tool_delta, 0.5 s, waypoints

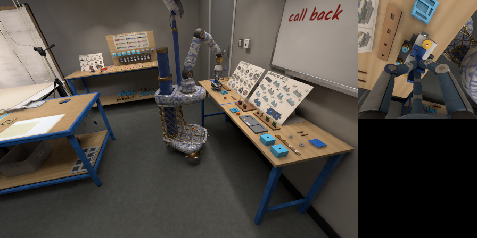R 375 540 1639, -4 100 1, -99 -3 -12, 5, tips 0 -9 146, 9 5 147, -10 6 147. Base. Camera 1392, -5 53 85, 100 9 0

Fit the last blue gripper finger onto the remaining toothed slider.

R500500500500500500511t500493500i506504499m494504499
